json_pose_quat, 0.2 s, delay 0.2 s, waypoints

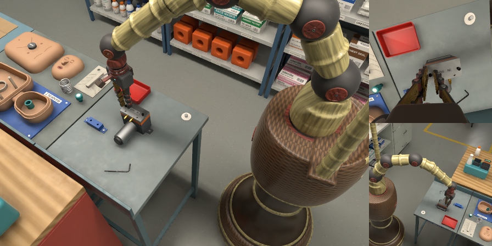R 705 115 115, 0 0 -100, -93 37 0, 16. Base. Camera 198 716 1017, 23 -54 -81, -92 -39 -1
{"arm": {"position": [0.705, 0.115, 0.115], "rotation": [0.001, -0.560, 0.829, 0.002], "gripper": 0.016}, "base": [0.000, 0.000, 0.000]}

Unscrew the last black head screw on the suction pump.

{"arm": {"position": [0.704, 0.115, 0.114], "rotation": [0.001, -0.477, 0.879, 0.001], "gripper": 0.007}}
